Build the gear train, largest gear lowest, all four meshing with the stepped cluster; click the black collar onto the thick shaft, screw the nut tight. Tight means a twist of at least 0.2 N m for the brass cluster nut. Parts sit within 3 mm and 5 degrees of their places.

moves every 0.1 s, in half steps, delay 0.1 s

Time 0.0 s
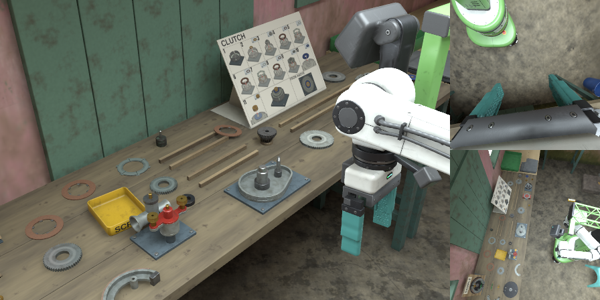C532 R555636402501599486433490427094e611584350

hold
R486500508504498502500
R465502519512496506500
R439504534520492509500
R418506545528490513500e452536502
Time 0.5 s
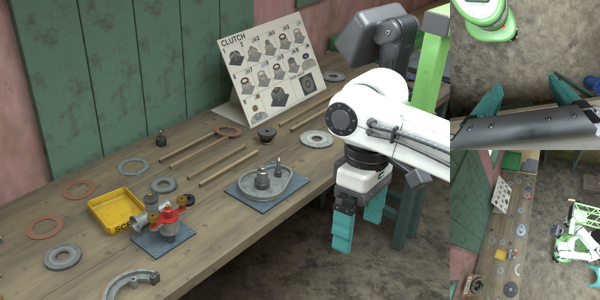C532 R550637404498600492434493425094e609586350

R406506553533488517500
R404504553535488517500
R404502557535488515500
R404500561534488513500e442550514
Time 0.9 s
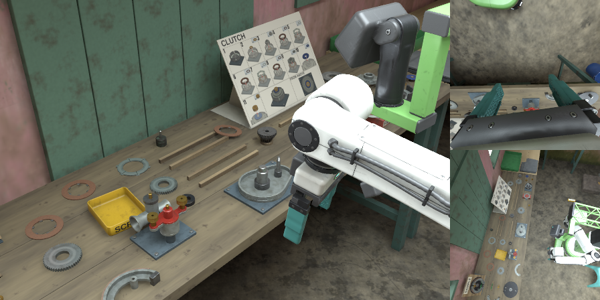C532 R530638415488598515441505419094e598595351

R404500565536488511500e441546518
R404498567536488509500e441554522
R406498569538488509500e443556526
R408498571538488507500e441556532
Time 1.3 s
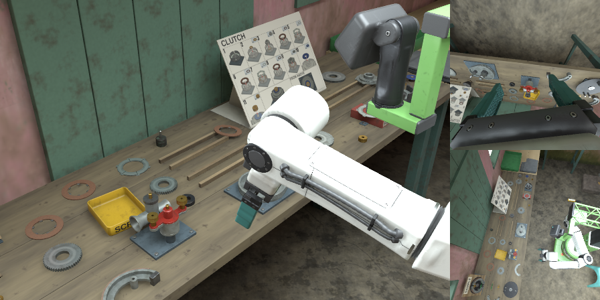C532 R510638429479590538448523418094e585606355

R411496573538488505500e439554538
R411496575538488505500e441558542
R411494575538488505500e444554546
R411494577538488505500e442550552
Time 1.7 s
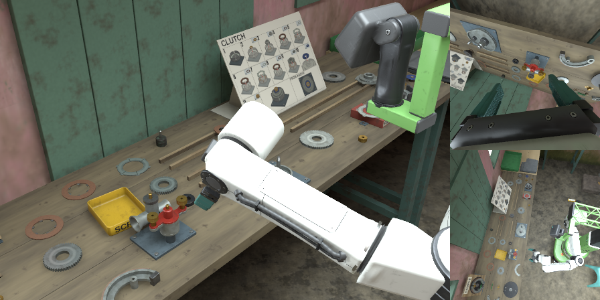C532 R491637445473576559454544423094e572617363

R413494581538490503500e442550558
R415494583538488503500e446552562
R415494583538488503500e448552568
R415494583536488503500e452550572
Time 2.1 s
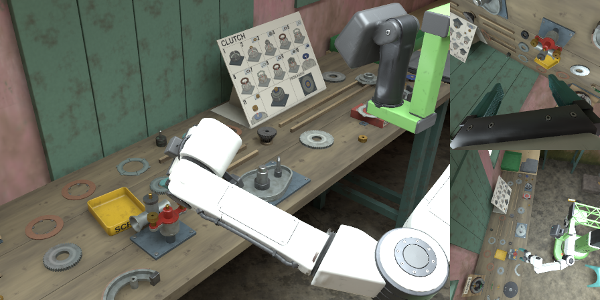C532 R472636462467557575459563434094e560628375

R415492583536486503500e455548578
R419490585538486503500e457544582
R419490585538484503500
R419488585536484503500
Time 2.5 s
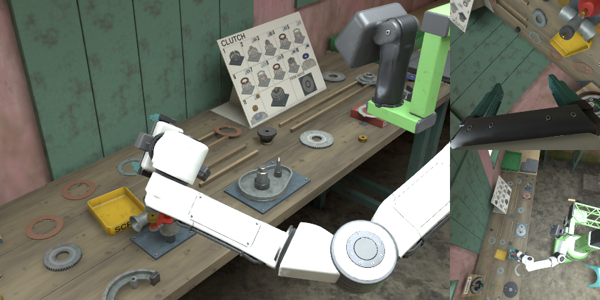C532 R455635480460535584463578450094e550637391

R423484585536482503500
R427482583534480505500e473528595
R431482580534478505500e477524597
R435480578534478503500
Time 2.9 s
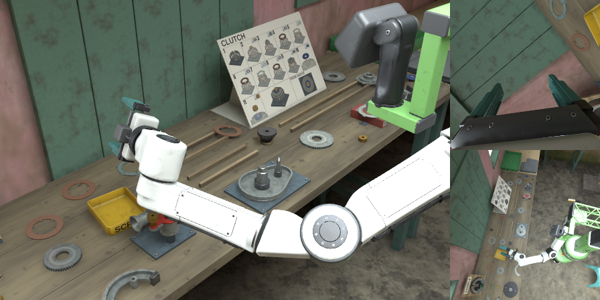C532 R438632497448513585467588467094e542644412

R441480578534476501500
R449478578532476501500
R459482579532476497500
R469488581532476493500
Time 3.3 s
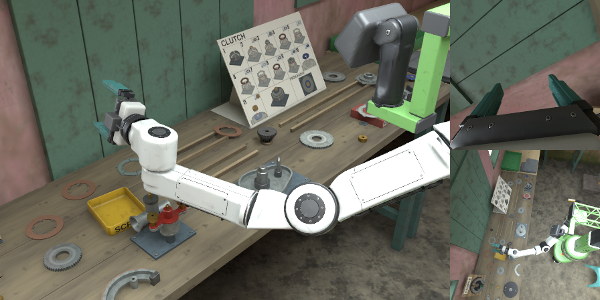C532 R427628514436493576471594484094e539648435

R483494585532478491500
R497500588532480487500
R511512592531484481500
R525518593531488479500
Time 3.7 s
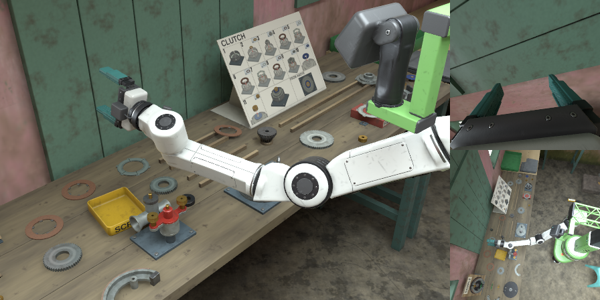C532 R424628533425484564481598502094e543650460

R539524591531492477500
R549530586529494475500
R557532580529494475500
R565536576527496475500
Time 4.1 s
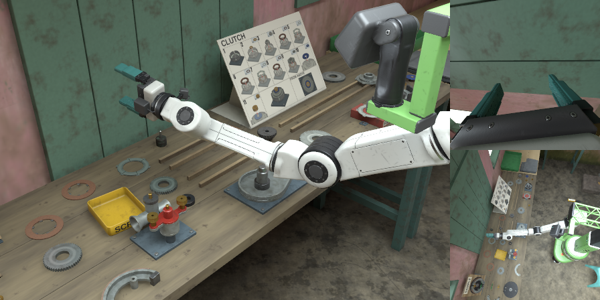C532 R432634552419484556497597523094e554653482

R570540568525496473500
R574538557525496473500
R584536551525496473500
R589536541523494471500
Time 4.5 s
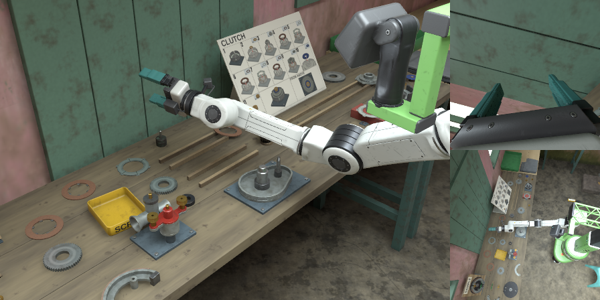C532 R448643566415490552515590542094e571656499

R595532531521492469500
R603526524517492467500e618496560
R607520518515490465500e620490552
R611516514513492464500e615488540
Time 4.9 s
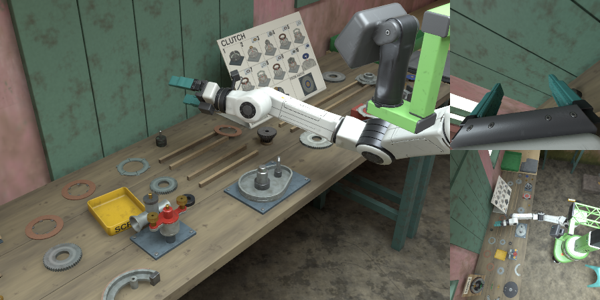C532 R469650572412503547532577555094e593658512

R610512508511492464500
R614506506509494464500
R614506506507496462500
R614504504507498462500e591472517
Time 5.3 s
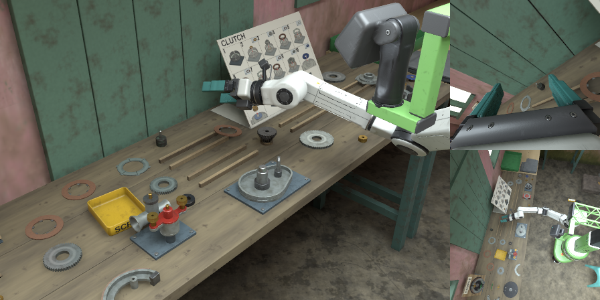C532 R493653574413523545548562561094e617656518

R614502504505498460500e589466515
R616504504505500460500e582464511
R616504500505502462500e580462507
R618502500503504462500e578458503
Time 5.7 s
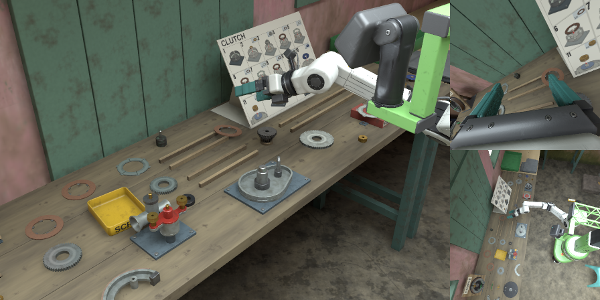C532 R518655575423545546564544563094e636651520

R618500498501506460500
R618498496501506460500
R620496494503508462500
R620496494503508462500
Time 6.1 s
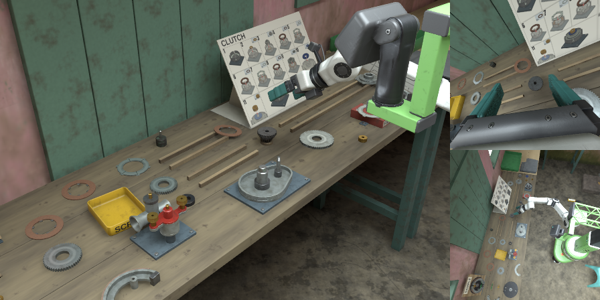C532 R543657574441564550576523561094e652642520

R612494492501508464500
R598492493501508468500
R570492496501506476500
R536492499500504488500
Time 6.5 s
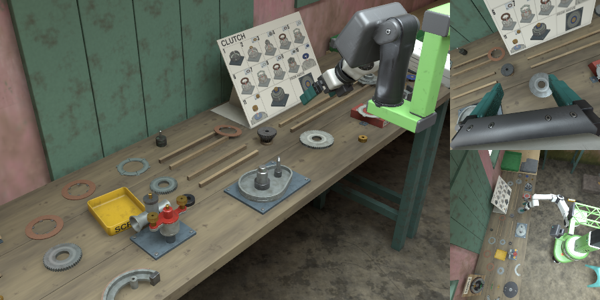C532 R566657572461575554583503556094e665633518

R512494500500502494500
R502496500500500498500
hold
R500498500
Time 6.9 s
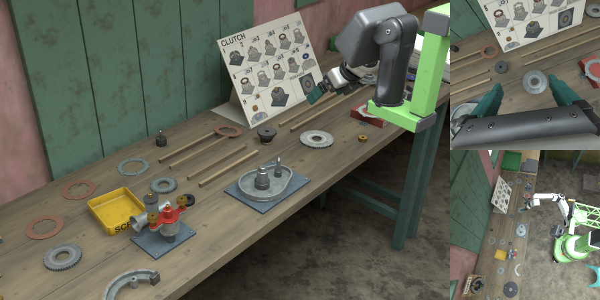C532 R569656572465577554584500555094e667630518

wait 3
R498498500
hold
R500498500
hold
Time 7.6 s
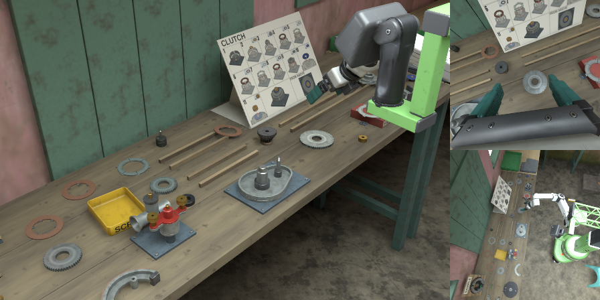C532 R569656572465577554584500555094e667630518

hold
R498524500500500500460
R496550500500500500460
R496576500500500500460
R496590502
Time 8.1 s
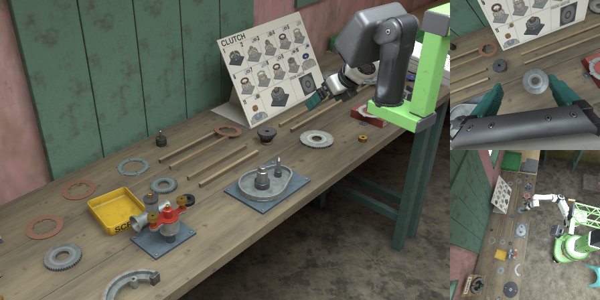C532 R568663573465577554584500555091e666633517

R494596502500500500467
R496592502
R498572500
R500550500
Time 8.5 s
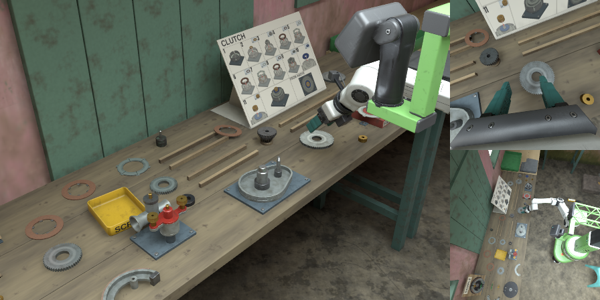C532 R567683573465577553584500555055e665644512

R500528498
R500512500
hold
hold
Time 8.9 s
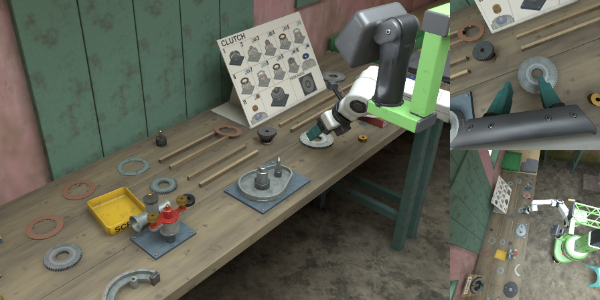C532 R567688573465577554584500555053e665648510

hold
R490514514496500496500
R481528529490500492500
R477534535486500490500
R481530531484500491500
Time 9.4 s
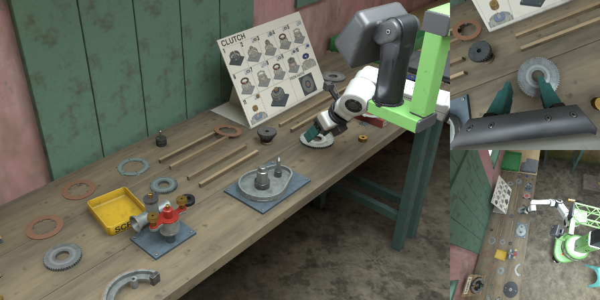C532 R565691576467580551584500555053e661647513

R487526520486500490500
R494520508488500492500
R500512502488500492500
R502508500486502490500
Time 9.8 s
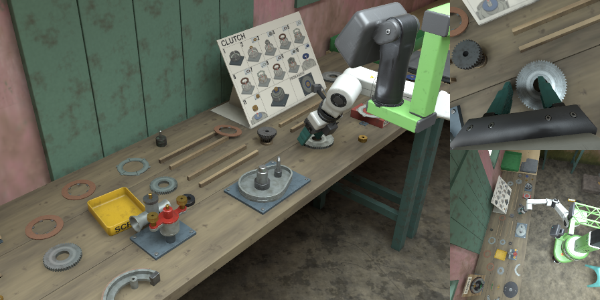C532 R562697581472587542583500555053e652645518

R502506496484500489500
R502504494482500487500
R504502494480500487500
R502502496478500487500
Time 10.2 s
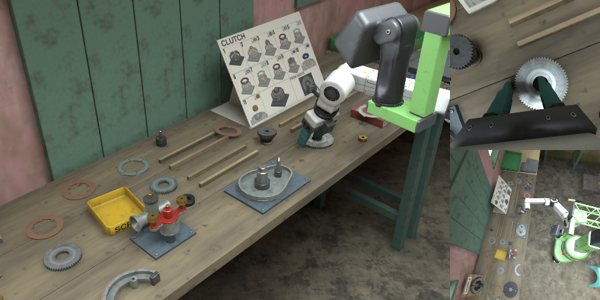C532 R563699580480593531584500555053e647641522

R502502498477500485500
R500502498477500485500
R500504498480500487500
R500504500480500487500
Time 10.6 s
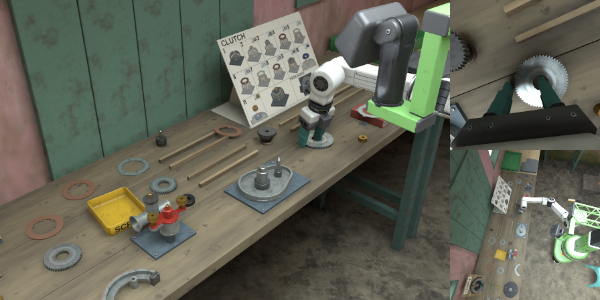C532 R563699580490598515584500555053e638637526

R502504500482500487500
R500500500486500490460
R500500498492500494460
R500502498496500498460
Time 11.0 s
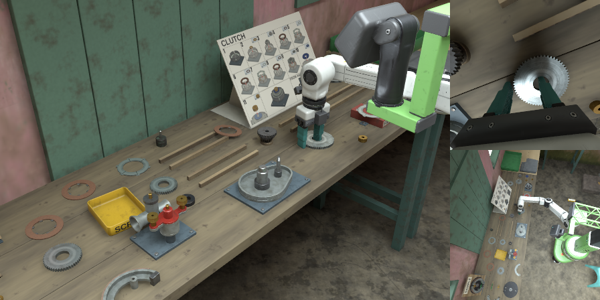C532 R563700579499600502584500555053e629634529

R500502500500500500500
R500500500500500500460
R500500498500500500460
R500500498500500500460
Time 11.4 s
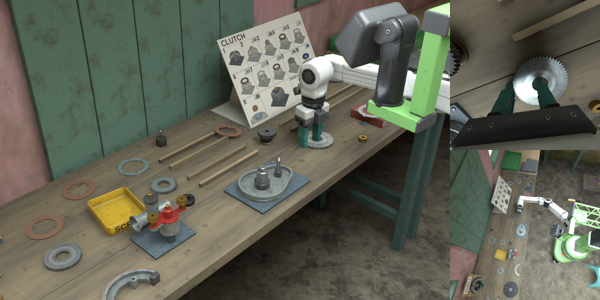C532 R563700579500600500584500555044e628634529

R500500500500500500490
R500500500500500500490
R500500500500500500490
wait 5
R494472492
R487446482
R471430459502502500500
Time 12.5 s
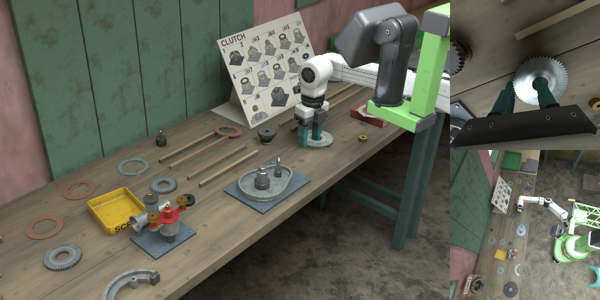C532 R562697578500600500584500555043e628633529

R454432436502504500500
R441442420500504500500
R437452416500504500500
R435460412500504498500
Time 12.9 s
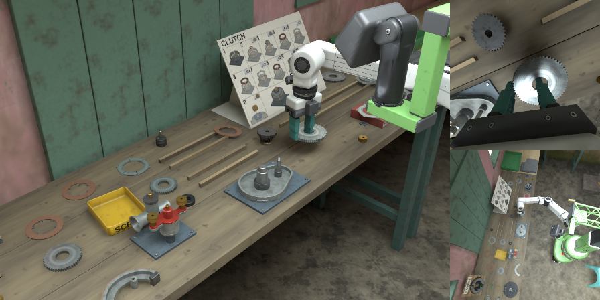C532 R552685564499600500585500552043e629629530

R435462412500504498500
R435464412500504500500e454500502
R435466412500504500500
R435470410500504500500
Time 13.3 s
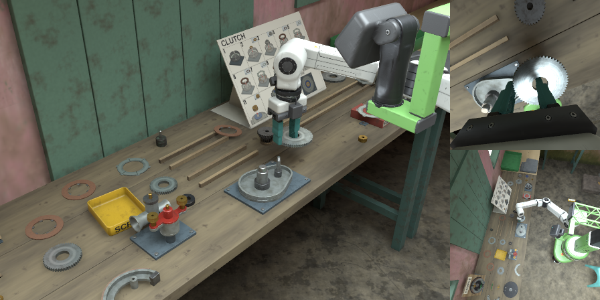C532 R538677546500600501587500550043e621628531

R435472410500504500500
R437484414500504500500e436478498
R443496422500504498500e442480496
R462514445e460498493
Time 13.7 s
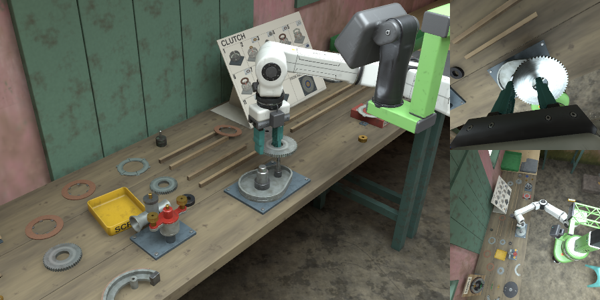C532 R525673527500600500588500547043e608626531

R481528473e480514493
R494522492e494510496
R498508496500500500500e500500500
hold
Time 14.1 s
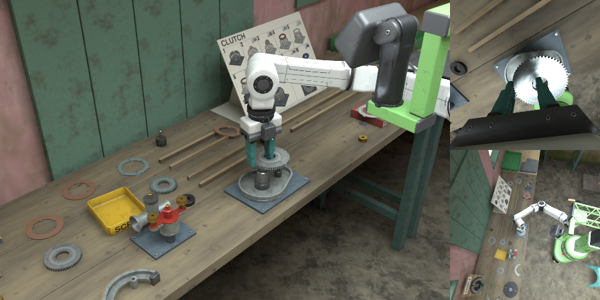C532 R521678522500600500589500546043e603627529

hold
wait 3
R502498502
R502500502
R502504500
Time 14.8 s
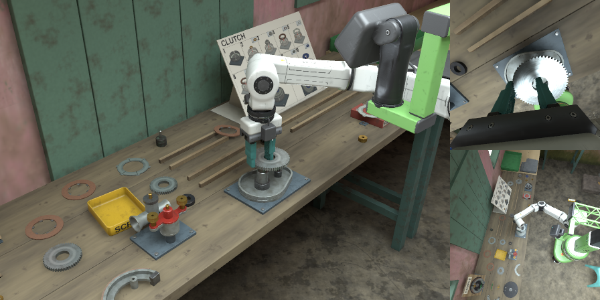C532 R521679522500600500589500546043e603627529

R502506498
R502506500
R500504500
hold
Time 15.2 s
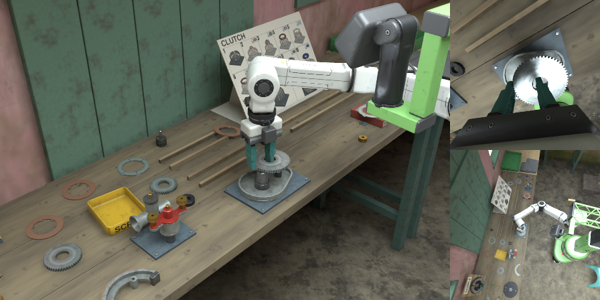C532 R521680522500600500589500546043e603628529

hold
R500496500
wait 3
R502500500500500500510
R502500500500500500506
hold
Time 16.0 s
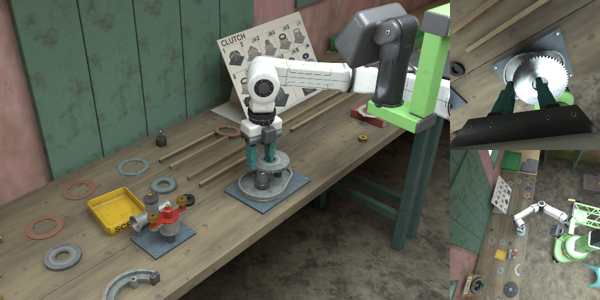C532 R521680522499600500589501546043e603628529

hold
hold
hold
R500494500
R500478498
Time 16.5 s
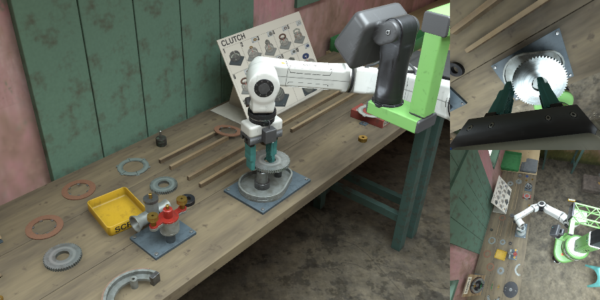C532 R521680522500600500589500546049e603628529

R500466498
R500462500
R500470500
R500482500
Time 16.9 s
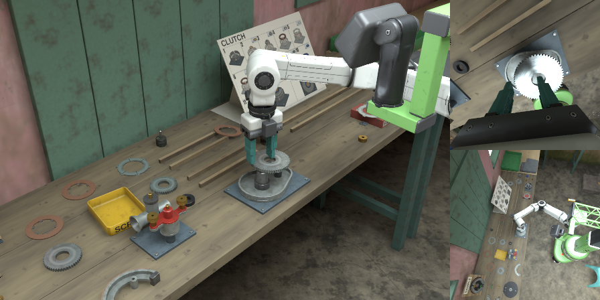C532 R521675522500600500589500546049e603625530

R500494500
hold
hold
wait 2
B498498506
